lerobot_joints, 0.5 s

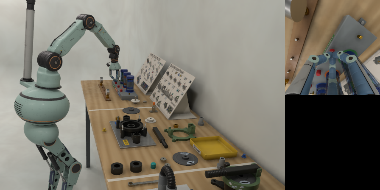R joints -6 37 89 -6 43 39, 559 42 67, 8 -5 -100, 87 -48 9, 0, tips 0 -7 147, 7 4 147, -5 3 147. Torso joints 289. Base. Camera -839 -1660 641, 68 67 -30, 71 -70 5
{"j1.pos": -5.8, "j2.pos": 37.4, "j3.pos": 89.3, "j4.pos": -6.2, "j5.pos": 42.6, "j6.pos": 39.0, "grip.pos": 0, "thumb_x.pos": 0.0, "thumb_y.pos": -7.2, "thumb_z.pos": 147.1, "index_x.pos": 6.9, "index_y.pos": 3.6, "index_z.pos": 146.5, "middle_x.pos": -5.5, "middle_y.pos": 3.3, "middle_z.pos": 146.8, "t1.pos": 289.0, "forward.pos": 0.0, "left.pos": 0.0, "turn_left.pos": 0.0}

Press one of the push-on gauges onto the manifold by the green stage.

{"j1.pos": -5.6, "j2.pos": 35.8, "j3.pos": 89.0, "j4.pos": -5.2, "j5.pos": 44.4, "j6.pos": 38.0, "grip.pos": 16, "thumb_x.pos": 0.0, "thumb_y.pos": -19.5, "thumb_z.pos": 146.8, "index_x.pos": 16.3, "index_y.pos": 9.6, "index_z.pos": 147.0, "middle_x.pos": -16.8, "middle_y.pos": 9.7, "middle_z.pos": 147.0, "t1.pos": 288.8, "forward.pos": 0.0, "left.pos": -0.1, "turn_left.pos": 0.0}
